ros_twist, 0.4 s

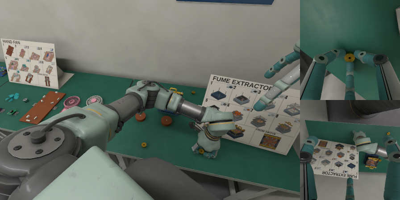R 448 -57 433, 0 0 -100, 0 100 0, 142, tips 0 -82 147, 71 41 147, -71 41 147. L 451 24 19, 0 0 -100, 94 33 0, 22, tips 0 19 147, 17 -9 147, -16 -9 147. Base. Head 38 46. Camera 90 49 645, 54 43 -72, 62 -79 0

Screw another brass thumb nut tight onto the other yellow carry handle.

right_twist: {linear: {x: 0.000, y: 0.000, z: 0.000}, angular: {x: 0.00, y: 0.00, z: 0.00}}
right_gripper: {position: 0.142}
right_thumb: {thumb_x: 0.000, thumb_y: 0.000, thumb_z: 0.000}
right_index: {index_x: 0.000, index_y: 0.000, index_z: 0.000}
right_middle: {middle_x: 0.000, middle_y: 0.000, middle_z: 0.000}
left_twist: {linear: {x: 0.002, y: 0.000, z: 0.058}, angular: {x: 0.00, y: 0.00, z: 0.00}}
left_gripper: {position: 0.005}
left_thumb: {thumb_x: 0.000, thumb_y: -0.012, thumb_z: -0.006}
left_index: {index_x: -0.015, index_y: 0.008, index_z: -0.008}
left_middle: {middle_x: 0.015, middle_y: 0.010, middle_z: -0.010}
cmd_vel: {linear: {x: 0.000, y: 0.000}, angular: {z: 0.000}}
head: {pan: 0.00, tilt: 0.00}
